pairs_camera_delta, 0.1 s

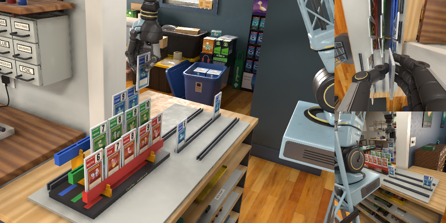R -87 -168 1296, -12 89 44, -85 -32 42, 0, tips 0 -12 175, 30 11 178, 0 11 177, -30 11 178. Base. Camera 743, 5 -91 -40

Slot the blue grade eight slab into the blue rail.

position x=-40 y=-7 z=-59 rotation rx=+0.0 ry=-0.2 rz=+0.4 thumb thumb_x=+0 thumb_y=+28 thumb_z=-16 index index_x=+0 index_y=-16 index_z=-7 middle middle_x=+0 middle_y=-15 middle_z=-7 ring ring_x=+0 ring_y=-17 ring_z=-8 | base forward=+0 left=+0 turn_left=+0.0
